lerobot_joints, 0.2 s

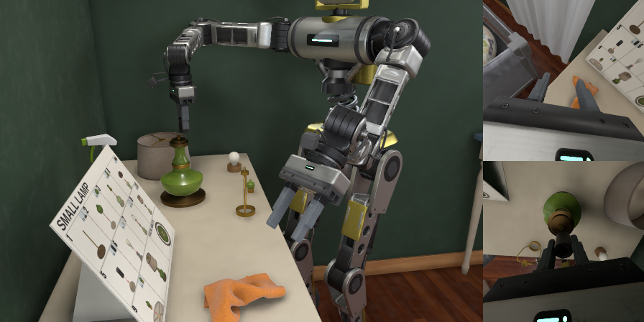R joints 97 60 -105 108 90 -80 -120, 421 -277 250, 0 0 -100, -22 -97 0, 29. L joints 33 1 26 90 5 -81 154, 593 365 226, 68 1 -73, 2 -100 0, 50. Torso joints 459. Base. Camera 1020 807 570, -57 -75 -34, -79 61 -2
{"right_j1.pos": 96.6, "right_j2.pos": 60.4, "right_j3.pos": -104.7, "right_j4.pos": 108.1, "right_j5.pos": 90.2, "right_j6.pos": -80.4, "right_j7.pos": -119.8, "right_grip.pos": 27, "left_j1.pos": 32.7, "left_j2.pos": 1.0, "left_j3.pos": 26.1, "left_j4.pos": 90.4, "left_j5.pos": 4.7, "left_j6.pos": -81.5, "left_j7.pos": 154.5, "left_grip.pos": 46, "t1.pos": 459.2, "forward.pos": 0.0, "left.pos": 0.0, "turn_left.pos": 0.0}

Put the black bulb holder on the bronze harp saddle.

{"right_j1.pos": 99.0, "right_j2.pos": 58.6, "right_j3.pos": -107.3, "right_j4.pos": 104.7, "right_j5.pos": 92.0, "right_j6.pos": -79.5, "right_j7.pos": -122.0, "right_grip.pos": 18, "left_j1.pos": 33.0, "left_j2.pos": 1.0, "left_j3.pos": 26.0, "left_j4.pos": 90.8, "left_j5.pos": 4.7, "left_j6.pos": -82.1, "left_j7.pos": 154.6, "left_grip.pos": 46, "t1.pos": 455.1, "forward.pos": -0.1, "left.pos": 0.0, "turn_left.pos": 0.0}
